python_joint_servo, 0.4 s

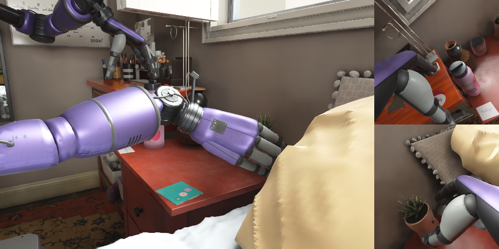R joints 25 13 -20 81 -31 -55 126, 995 -412 714, 79 21 -57, 26 -97 1, 123, tips 26 7 218, 37 157 219, 7 157 219, -22 158 213, -49 161 190. L joints 73 32 -73 111 40 -90 71, 772 134 924, 0 0 -100, -100 0 0, 168, tips 26 19 216, 37 -182 218, 7 -183 219, -22 -184 213, -49 -181 180. Torso joints 448. Camera 398 -986 981, 49 84 -23, 86 -50 0
right.servo_j([0.435, 0.235, -0.351, 1.414, -0.538, -0.961, 2.194])
right.gripper.move(0.123)
right.move_thumb(0.026, 0.007, 0.218)
right.move_index(0.037, 0.157, 0.219)
right.move_middle(0.007, 0.157, 0.219)
right.move_ring(-0.022, 0.158, 0.213)
right.move_little(-0.049, 0.161, 0.190)
left.servo_j([1.282, 0.559, -1.274, 1.937, 0.705, -1.576, 1.244])
left.gripper.move(0.168)
left.move_thumb(0.026, 0.019, 0.216)
left.move_index(0.037, -0.182, 0.218)
left.move_middle(0.007, -0.183, 0.219)
left.move_ring(-0.022, -0.184, 0.213)
left.move_little(-0.049, -0.181, 0.180)
torso.move(0.448)

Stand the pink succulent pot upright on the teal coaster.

right.servo_j([0.437, 0.224, -0.353, 1.416, -0.540, -0.971, 2.187])
right.move_middle(0.007, 0.156, 0.219)
right.move_little(-0.048, 0.161, 0.190)
left.servo_j([1.282, 0.559, -1.274, 1.937, 0.706, -1.576, 1.244])
